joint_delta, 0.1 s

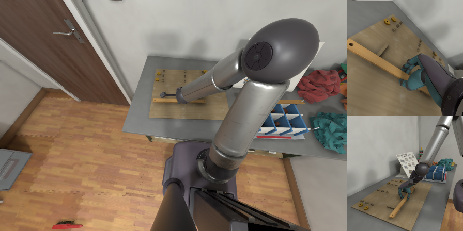R joints -5 26 29 128 -105 26 120, 435 188 32, 0 0 -100, 99 11 0, 19, tips 15 28 125, 24 61 126, 6 62 125, -10 43 56, -22 42 51. Torso joints 606. Base. Camera 4 163 671, 44 6 -90, 14 -99 0

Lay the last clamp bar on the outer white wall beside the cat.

R524446514503604474397485t502519495i498489496m499492497r500500500l501499501 B500500500
